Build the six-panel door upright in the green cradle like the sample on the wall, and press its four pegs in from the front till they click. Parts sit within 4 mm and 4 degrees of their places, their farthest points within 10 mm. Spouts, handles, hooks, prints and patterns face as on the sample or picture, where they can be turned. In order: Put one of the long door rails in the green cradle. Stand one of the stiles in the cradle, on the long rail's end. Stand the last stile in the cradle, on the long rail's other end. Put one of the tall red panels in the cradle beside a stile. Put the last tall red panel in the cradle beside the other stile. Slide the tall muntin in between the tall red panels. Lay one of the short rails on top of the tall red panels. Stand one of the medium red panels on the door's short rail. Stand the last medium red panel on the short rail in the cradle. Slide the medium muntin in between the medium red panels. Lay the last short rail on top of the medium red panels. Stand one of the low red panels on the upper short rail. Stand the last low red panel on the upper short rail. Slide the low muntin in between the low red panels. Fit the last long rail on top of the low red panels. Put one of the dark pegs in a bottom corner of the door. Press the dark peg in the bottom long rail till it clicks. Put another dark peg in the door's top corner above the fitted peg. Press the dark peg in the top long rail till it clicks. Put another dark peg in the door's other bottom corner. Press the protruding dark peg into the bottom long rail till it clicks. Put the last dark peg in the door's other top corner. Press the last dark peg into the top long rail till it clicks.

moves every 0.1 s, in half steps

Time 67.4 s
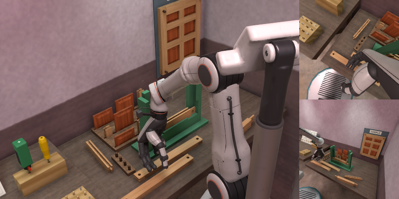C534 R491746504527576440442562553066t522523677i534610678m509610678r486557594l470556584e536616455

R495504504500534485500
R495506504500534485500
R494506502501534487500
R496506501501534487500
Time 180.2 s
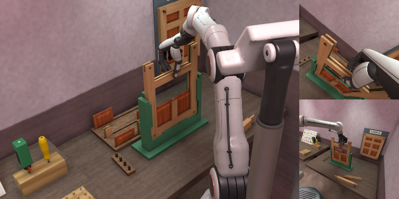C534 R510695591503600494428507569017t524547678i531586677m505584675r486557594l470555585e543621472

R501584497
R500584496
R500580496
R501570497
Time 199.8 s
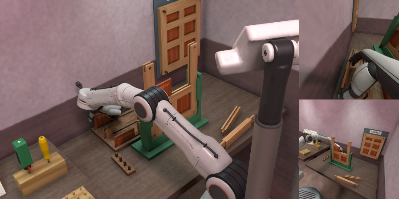C534 R426760611468587538582505557117t521498677i534636678m509636678r486557594l470556584e489667494

hold
R502498499
Rt500504500i500496500m500497500
Rt500506500i500494500m500495500
Rt500506500i500494500m500495500
Ri500498500m500498500
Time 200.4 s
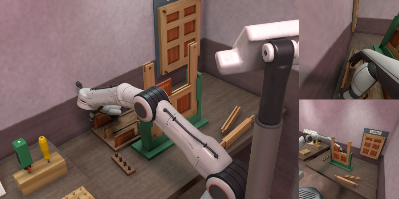C534 R426760611468587538582505557108t521502676i534631678m509631678r486557594l470556584e489667495

Rt500511501i500495501m500496500r500500497l500500498
Rt501519501i499491501m500493500r500500496l500500496
Rt501514501i499492501m500495500r500500496l501500496
Rt501511500i499490500m500496500r500500496l501501496
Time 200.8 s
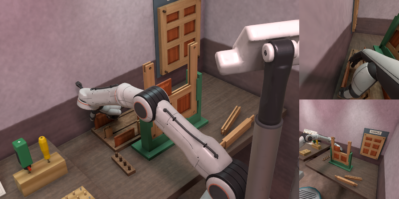C534 R426760611468587538582505557102t521506677i534633678m509625678r486557590l470556581e489667494

Rt501506500i500491500m501500500r500500496l501501496
Rt501504500i500492501m500501500r500500496
Rt501503500i500494501m500503500r500501496l500501497
R501496497t501502500m500503500
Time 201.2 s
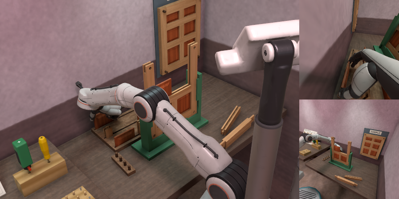C534 R426760611468587538582505557104t521504676i534632678m509627678r486558585l470557576e489667495

R501482497i499495500m500503500r499502499l500501500
R503464501t500502500r499501502l500499502
R513440506497496497500i499496500r499500504l500499504
R527424513492492497500r500499504
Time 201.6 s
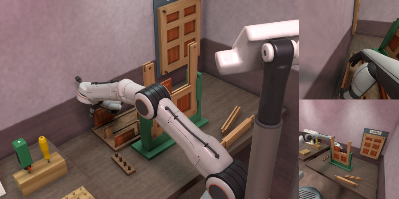C534 R428751612469588536581505558106t521503676i533631677m509629678r486558587l469557579e491664494

R546412523490490495500r500499503l501499503
R559412531489490494500m500501500r500500503l501499502
R569418533490488495500
R574424535490488495500i500497500l501500501
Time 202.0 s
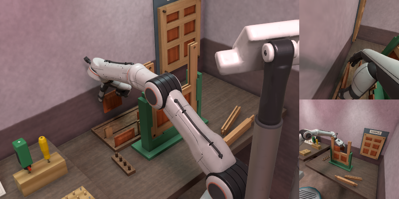C534 R441733618470592526576507565106t521503676i533631677m509630678r486558590l470556581e499655495

R579430538492490497500t501503500r500500501l501500501
R580436540492490497500i500497501
R587436541494490496500l500500501
R588440539495490498500t501502501r500500501
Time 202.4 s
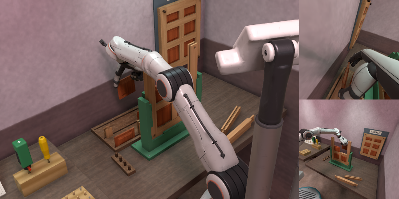C534 R459720627470594518571509570107t521503676i533631678m509630678r486558591l470556582e509651498

R586446539496490500500
R591450542496490500500
R595454540497490499500t500506500m500499500
R594456538498490501500t500510500i500495500m500497500r500500498l501500498
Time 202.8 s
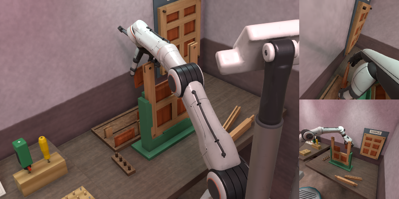C534 R479710636469594512565511575106t521503676i533631678m509629678r486558592l469556583e518651503

R596458538501488502500t501515500i500492500m500495500r500500496l501501496
R602462535501488502500t501513501m500495500
R600466532501490502500t501508501i499492501m500499500r500500496l501501497
R604470530501490504500t501504501i499493501m500502500r500501496l501501497
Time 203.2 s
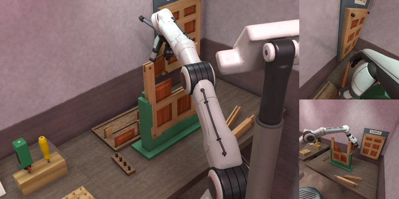C534 R498703643467594509559513580102t521506677i534632678m509625678r486558587l470557579e528652507

R607476527502490506500t501503500i499494501m500503500r500501496l500501497
R607482521504490505500t501503500m500503500
R611490515505490507500t501503500i500495500r499501500l500500501
R607500505506492509500t501502500i500496500r500500502
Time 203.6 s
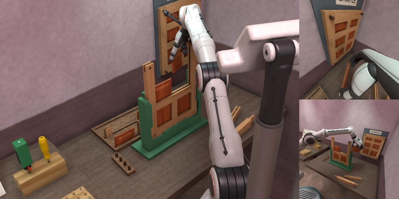C534 R521700648462592508551514585105t521504677i534631678m509628678r486559584l469558576e540653510

R613514497506494509500m500501500r500500503l501499503
R610524489506494510500r500499503l501499503
R602534480508496510500r500499503l501499503
R596542471507498508500r500499503
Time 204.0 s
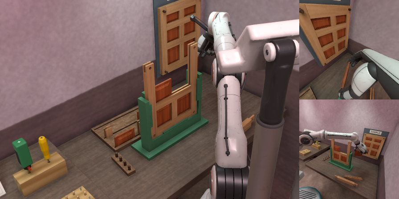C534 R547707646455589510545513588106t522503676i534631678m509629678r486558589l470556580e552647506

R590552461507500506500m500501500l500499502
R581558453509502505500t500502500r500500502
R573564446508504503500
R567564441506506504500l501500501
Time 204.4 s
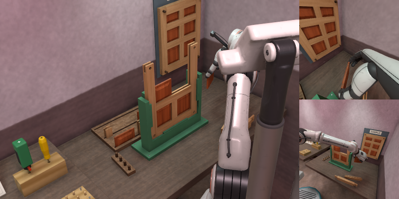C534 R565720636452586516546509588107t521502676i534631678m509630678r486557591l469555582e560639497

R560566440505506502500r500500501
R557568437504506500500i500498500
R554570434502508499500
R551568437501510497500
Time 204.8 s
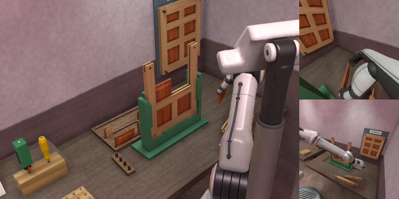C534 R576733624452585521550507586107t521502676i534631677m509630678r486557591l470556583e564635491

R549566438500512496500
R543562440499512496500
R530544456499508496500
R519528471499504496500
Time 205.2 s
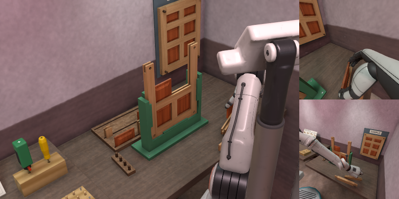C534 R586747612456586525557505582107t521502676i534631677m509630678r486557591l470556583e567633488

R508512486499502498500
R502506493
hold
hold
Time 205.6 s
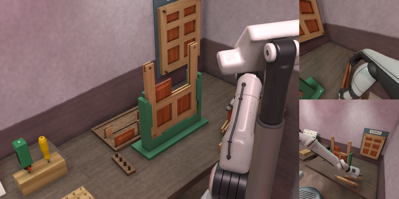C534 R587749611457587525558505581107t521502676i534631677m509630678r486557591l470556583e567633487

hold
hold
hold
hold
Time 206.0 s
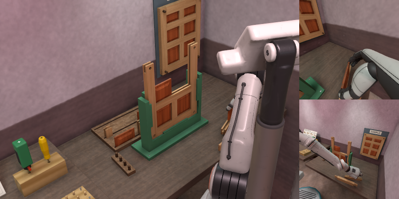C534 R587749611457587525558505581107t521502676i534631677m509630678r486557591l470556583e567633487

R497498497
hold
R497496499
hold
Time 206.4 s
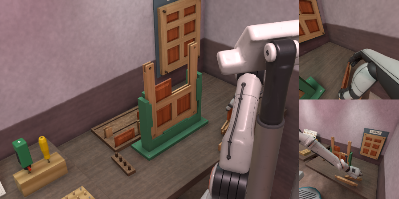C534 R587749611457587525558505581107t521502676i534631677m509630678r486557591l470556583e567633487

hold
R500508500
R501518502
R501524502
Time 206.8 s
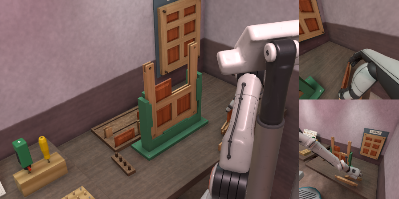C534 R587751611457587525558505581107t521502676i534631677m509630678r486557591l470556583e567634488

R500522500
R499518498
R499512498
R499506498
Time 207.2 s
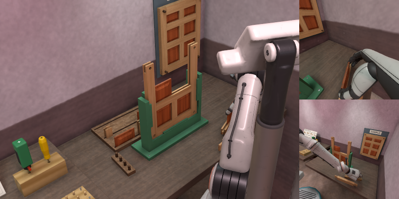C534 R587756611457587525558505581107t521502676i534631677m509630678r486557591l470556583e568635490

R499502498
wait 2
R497500499t500501500i500499500
Rt500499500i500499500
Ri500501500m500501500
R499498498t500498500i500502500m500502500
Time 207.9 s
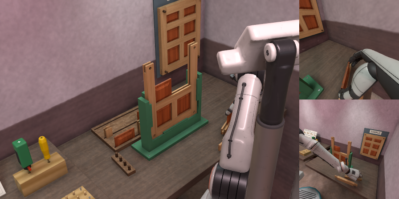C534 R587756611457587525558505581109t521501676i534632677m509630678r486557591l470556583e568636491

Rt500498500i500503500m500503500
Rt500497500i500503500m500504500
Rt500494500i500505500m500506500r500500501l500500501
Rt500496500i500503500r500500502
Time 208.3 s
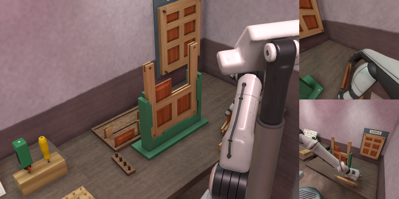C534 R587756611457587525558505581119t521496676i534637677m509636678r486557592l470555583e568636491

Rl500500502
hold
hold
hold
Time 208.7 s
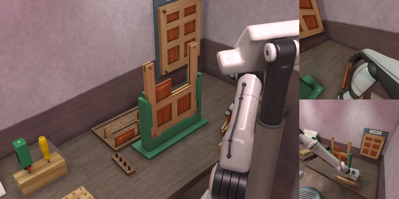C534 R587756611457587525558505581121t521495676i534637677m509637678r486557593l470555585e568636491

hold
hold
hold
hold
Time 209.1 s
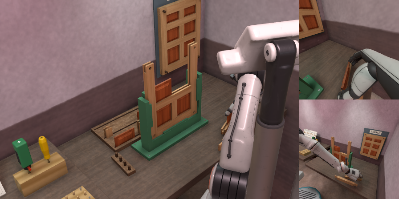C534 R587756611457587525558505581121t521495676i534637677m509637678r486557593l470555585e568636491

R499490498
R499476498
R499460498
R499448498
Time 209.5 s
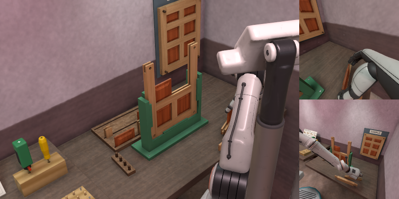C534 R587750611457587525558505581121t521495676i534637677m509637678r486557593l470555585e567634489

R499452498
R499464498
R499480498500500500500
hold
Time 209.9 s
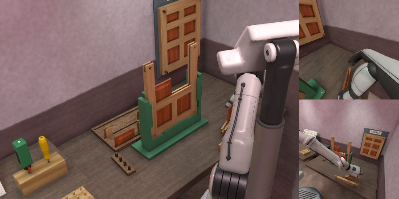C534 R587743611457587525558505581121t521495676i534637677m509637678r486557593l470555585e566631485

hold
hold
R497496499501494497500t500504500i500496500m500498500
R497492499501486491500t500510501i500490501m500492501
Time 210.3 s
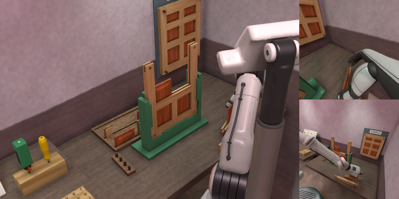C534 R587743611458587524555504583117t521498676i534635677m509636678r486557593l470555585e566631485

R497490499501478487500t500514500i500486500m500488500
R493488498502472484500t500513500i500486500m500488500
R492490497502468482500t500511500i500488500m500488500
R493490498503468481500t500511500i500487500m500488500
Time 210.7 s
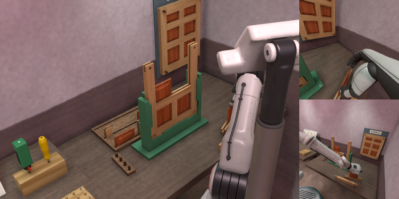C534 R586742611464592518539498592088t521512676i534619678m509623678r486557593l470555585e567631486

R495492498503468481500t500511500i500487500m500488500
R493496498503468481500t500510500i500488500m500488500
R493496498503466481500t500509500i500488500m500488500
R493498498503466481500t500509500i500496500m500488500
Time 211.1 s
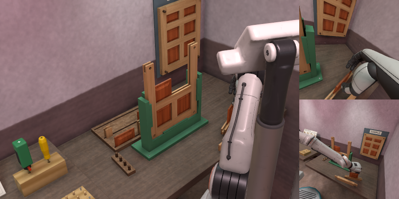C534 R585741611474596512514491599059t521525676i534603678m509607678r486557593l470555585e567632486

R492500497503468481500t500509500i500495500m500495500
R492500497505468481500t500503500i499500500
R492498497506468483500t501506499i499493500m500496499r500500499l500500499
R493498498504468483500t500501500i500499500m500497500r499500500l501500500
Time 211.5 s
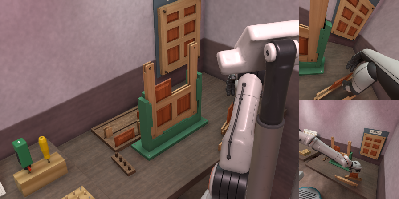C534 R584741610487599510484488598044t522533676i533597678m509599678r486557593l470555584e567633488

R493498498504468483500t500504500i500498500m500497500
R492500497506468483500t501517497i499493498m500492498r500500497l500501498
R493502494506468483500t500501500i500499500m500499500r500500501l500500501
R494500496506468483500i501502501m500502501r500500501l500500501
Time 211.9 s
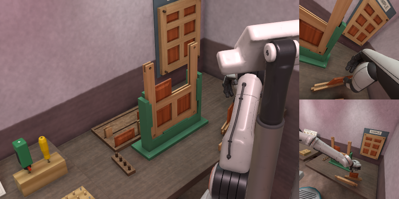C534 R583742610499599513458488590032t522541675i533594677m509595677r486557593l470556584e568634489

R494500496506468483500i501505501m500505501
R493500494506468483500
R495500493506468483500
R496500495504468483500
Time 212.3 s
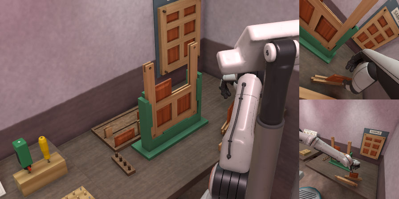C534 R583742609509598519436491576042t521535676i534598678m509598678r486557594l470556585e568634489

R496502495504468483500
R496502495507468484500
R496500495507468484500
R496500495505472485500
